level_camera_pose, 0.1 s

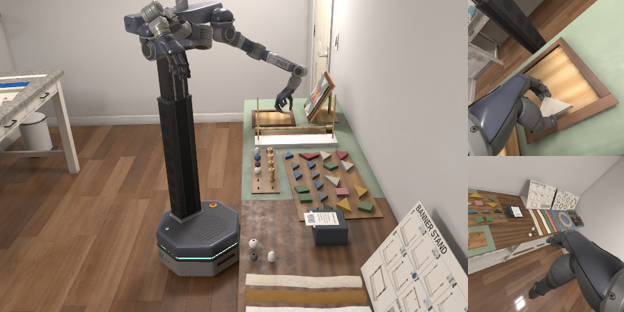R -222 471 1607, 2 100 -2, 60 -3 -80, 96, tips 15 -12 123, 21 106 124, 4 106 125, -13 107 122, -28 104 102. L 255 941 2394, 17 99 -1, 99 -17 0, 38, tips 15 -20 124, 24 -72 125, 6 -73 125, -10 -43 56, -22 -42 51. Base. Camera 1009, -2 46 89, 100 4 0
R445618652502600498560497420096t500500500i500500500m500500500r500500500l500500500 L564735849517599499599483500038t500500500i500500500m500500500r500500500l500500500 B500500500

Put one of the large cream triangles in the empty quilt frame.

L564735848517598500598483500023t501489498i499505499m500506499l501501500
